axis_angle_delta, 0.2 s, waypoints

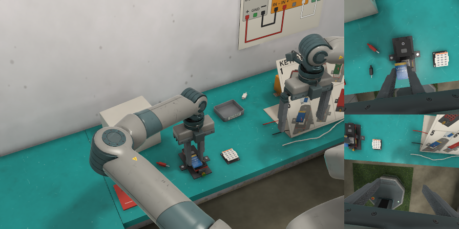R 496 -168 235, 0 0 -100, 0 -100 0, 128. L 621 144 65, 0 0 -100, 8 -100 0, 33. Camera -277 481 1097, 73 -22 -65, -33 -94 -6

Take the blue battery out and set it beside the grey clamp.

right position: 0.0 0.0 0.0; rotation: -0.55 -0.84 -0.03 0.1
left position: -3.8 4.7 -0.5; rotation: 0.17 0.98 -0.12 0.2; gripper: 2.3
